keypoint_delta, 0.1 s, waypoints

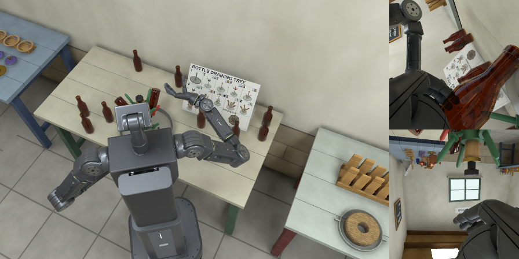R -118 1324 1143, -40 -62 67, -91 37 -20, 81, tips 12 -7 104, 17 86 105, 3 86 105, -10 86 102, -23 84 88. L -301 1573 946, 15 27 95, -98 13 12, 43, tips 15 -10 105, 18 -65 105, 3 -66 105, -10 -66 102, -23 -64 92. Base. Camera 1727, -1 84 54, 100 1 0

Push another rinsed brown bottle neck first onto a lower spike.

R500500500503498501495502499t500499500i500500500r500500500l500502499 L559492531513425509483461510t499463489i500519495m500510498r500505499l501501500 B500500501
